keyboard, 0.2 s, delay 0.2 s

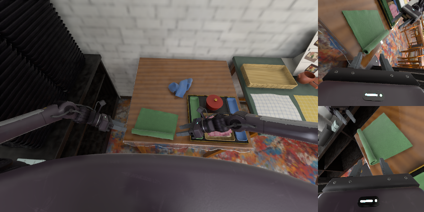R 115 653 222, -79 62 4, 41 48 78, 52. L -196 652 243, 79 62 -5, 45 -62 -64, 52. Base. Head 3 60. Camera 1433, 0 87 50, 100 0 0

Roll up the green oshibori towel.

R> f4 i4 q3 L> d1 f3 i6 e5 l1
